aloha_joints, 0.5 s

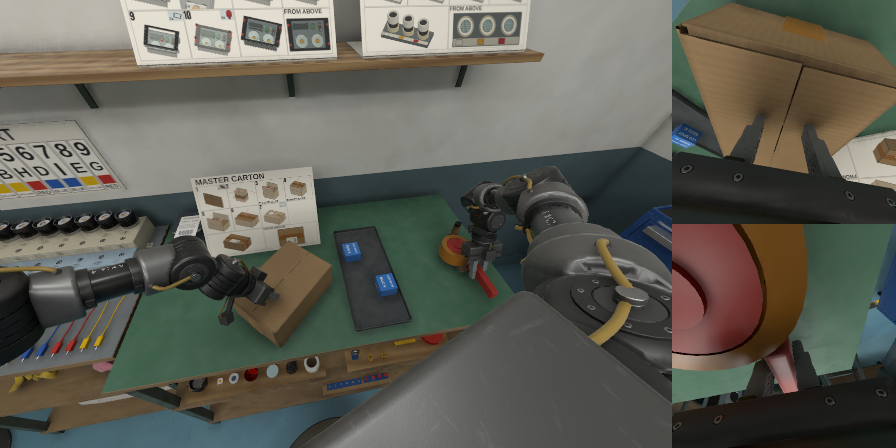R joints 66 61 -122 44 -65 30 -82, 295 -687 40, -36 13 -93, -34 -94 1, 22. L joints 80 7 -110 88 -44 -15 102, 528 -46 120, 19 -38 -91, 90 45 0, 46. Torso joints 857. Base. Head -29 45. Camera 120 -40 755, 61 -34 -71, -49 -87 0
[1.397, 0.123, -1.916, 1.528, -0.764, -0.268, 1.774, 0.42, 1.158, 1.058, -2.137, 0.771, -1.135, 0.527, -1.438, 0.20, 0.857, 0.000, 0.000, 0.000, -0.510, 0.790]

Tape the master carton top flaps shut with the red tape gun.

[1.388, 0.119, -1.922, 1.516, -0.759, -0.266, 1.765, 0.42, 1.169, 1.073, -2.129, 0.787, -1.135, 0.517, -1.439, 0.00, 0.856, 0.000, 0.000, 0.000, -0.509, 0.790]
